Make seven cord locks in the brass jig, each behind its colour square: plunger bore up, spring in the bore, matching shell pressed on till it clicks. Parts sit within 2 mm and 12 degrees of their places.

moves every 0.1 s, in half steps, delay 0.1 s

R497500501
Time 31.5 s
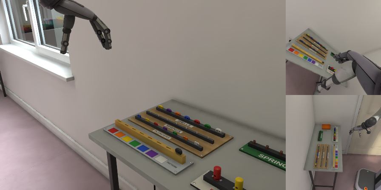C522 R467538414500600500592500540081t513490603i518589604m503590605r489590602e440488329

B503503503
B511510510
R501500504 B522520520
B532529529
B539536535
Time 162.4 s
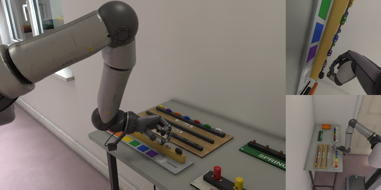C522 R516612427577547457553491584000t515533590i516544591m505537556r492535550e488524399

hold
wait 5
R500500500
hold
R498502499
R497502501
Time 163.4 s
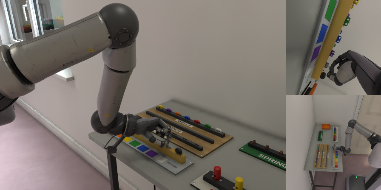C522 R516613427577547457553491584000t515533590i516544591m505537556r492535550e488524400

R497502501
R499502502
hold
hold
R497500501
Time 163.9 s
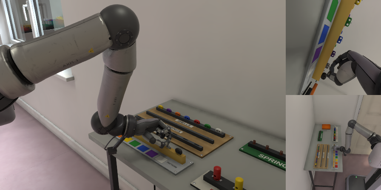C522 R517613427577547457553491584000t515533590i516544591m505537556r492535550e488525400

hold
hold
hold
R499496502
hold
hold
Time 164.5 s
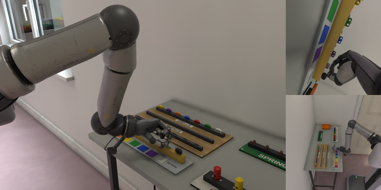C522 R516613427577547457553491584000t515533590i516544591m505537556r492535550e488525400

hold
R498498499
hold
hold
hold
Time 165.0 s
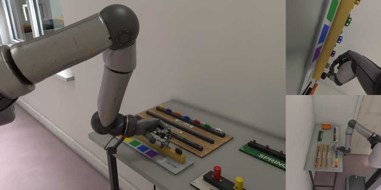C522 R516613427577547457553491584000t515533590i516544591m505537556r492535550e488525400

hold
R499500502
R498502503t500502499
Rt500501500i500499500
Rt500499500i500501500
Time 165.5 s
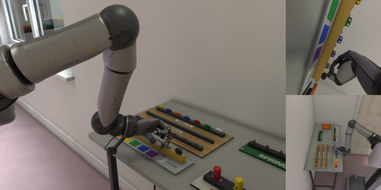C522 R517614427577547457553491584000t515533590i516544591m505537556r492535550e488525400

Rt500498500i500503500m500500501r500500501
Rm500499503r500499503
Rt500498500i499503501r500499504
R497498501m500499503r500499504
R498490499m500499503
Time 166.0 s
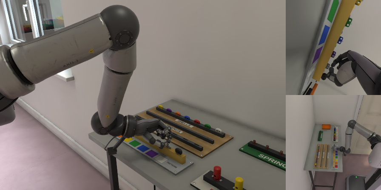C522 R516614427577547457553491584000t515531590i515548591m505536559r492534554e488525401

R498484499m500500502
R500480500m500500502r500500501
R501484503
R501490503m500501501
Rm500501501
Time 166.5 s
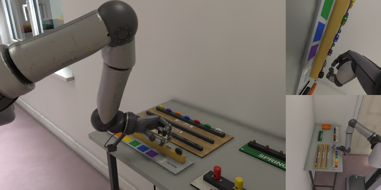C522 R517611427577547457553491584000t515531590i515548592m505536561r492534555e487523399

Rm500501501
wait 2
R508496514511504509500t500496500i500504500e505496477
R520496529521508520500
R532494543529510530500
R537494551532510532500
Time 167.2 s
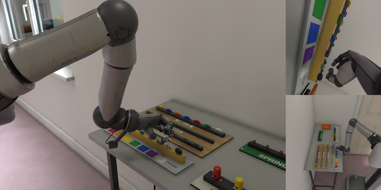C522 R519611430572555458556489582004t515528590i515551592m505537562r492534555e488521395

R542492561532510532500t500499500
R548492567532510532500
R552494575532510532500
R555496579532510532500e507516497
R555498582532510532500e507524507
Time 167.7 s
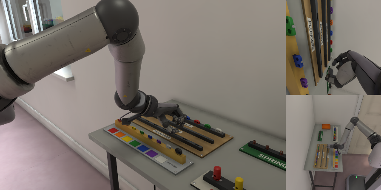C522 R528611444553579469566485574006t515526590i515552592m505537562r492534555e488522391

R558498581532510532500e508528514
R555500579532510532500
R552502575532510532500
R544508565532510532500
R539512555532510532500
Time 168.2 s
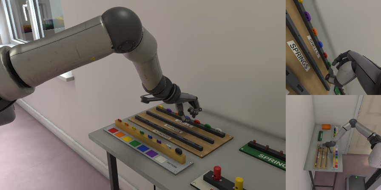C522 R540612462529595486575486565006t515526590i515552592m505537562r492534555e490528397

R527520540532510532500
R519526526531510529500
R508520514523508519500
R504508505513504510500
R499500502
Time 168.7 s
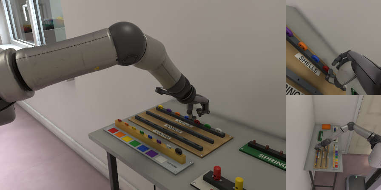C522 R544617470509599506582490557006t515526590i515552592m505537562r492534555e491534398

hold
hold
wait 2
R497510501
R497520501
R497522501
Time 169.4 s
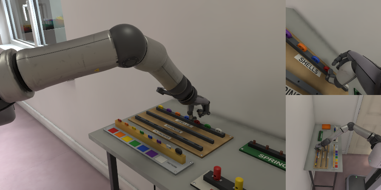C522 R544618470508600506582490557006t515526590i515552592m505537562r492534555e491536399

R498516499
hold
hold
hold
Rt500504500i500496500
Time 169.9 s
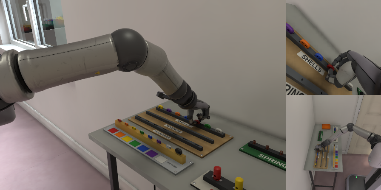C522 R544621469508599506582490557006t515526590i515552592m505537562r492534555e491537399

Rt500505500i500495500
R497498501i500495500
Rt500503500i501495500
Rt500499499i500499499
Rt500501498i500497498m500500499r500500499
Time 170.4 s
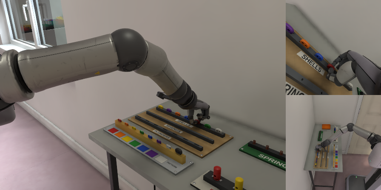C522 R544621469508599506582490557000t514529590i516547592m505537562r492534555e491537399

Ri500498498m500500497r500500498
Rt501503499i501497499r500500497
Rm500500497
Rm500500497r500500498
Rt500503499r500501498
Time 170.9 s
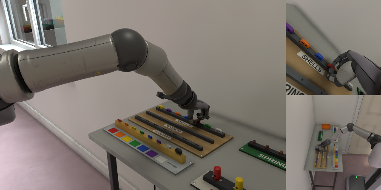C522 R544621469508600506582490557000t515530590i516546592m505537558r492534552e491537399

hold
hold
R497492501
R497484501
R494466501
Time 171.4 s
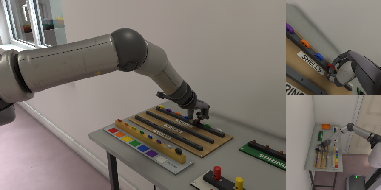C522 R544620470508600506582490557000t515530590i516547592m505537557r492535551e491536399

R487450502
R468448502e498464477
R446458504e497466475
R417476505e498474473
R394488507
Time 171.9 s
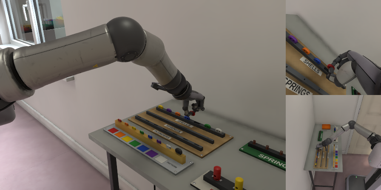C522 R534611470508599506582490557000t515530590i516547592m505537557r492535551e490530395

R380494508
R375496507
R375498507
R375500507
R374498509e496494518
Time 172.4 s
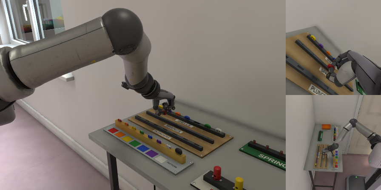C522 R510611471508599506582490557000t515530590i516547592m505537557r492535551e489526393

R375500507
R375500507
R380500508
R394502507
R414506505
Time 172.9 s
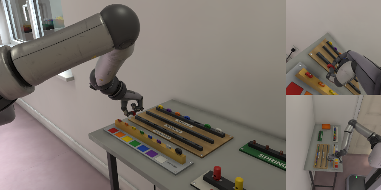C522 R485611472508599506582490557000t515530590i516547592m505537557r492535551e488525401

R444510503
R466512502
hold
hold
hold
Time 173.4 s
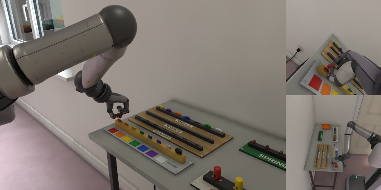C522 R477613473508600506582490557000t515530590i516547592m505537557r492535551e486526406

hold
R498504499
R498508499
R498512499t502503499r500500499
R499510502
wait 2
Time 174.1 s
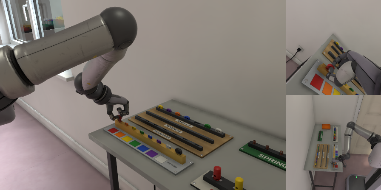C522 R477615473508600506582490557000t516530590i516547592m505537557r492535550e487527407

hold
hold
R498504499
R498506499t500502499i500498499
Rt500501500i500499500
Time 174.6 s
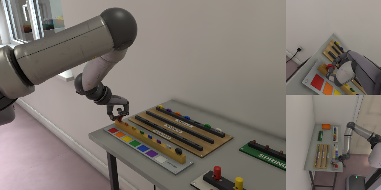C522 R477616473508600506582490557000t516530590i516547592m505537557r492535550e487527407

R499502502t500499500i500501500
Rt500498500i500502500
Rt500496500i500504500
hold
Rt500498500i500504500m500500501r500500501
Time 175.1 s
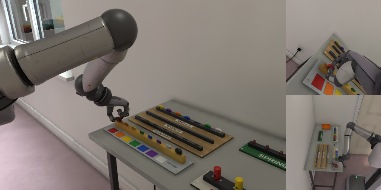C522 R477616473508600506582490557003t516527590i516549592m505537557r492535550e487528407

Rt499500500i499502500m500500503r500499503
Rm500500504r500499504
Rm500500504r500499504
hold
hold
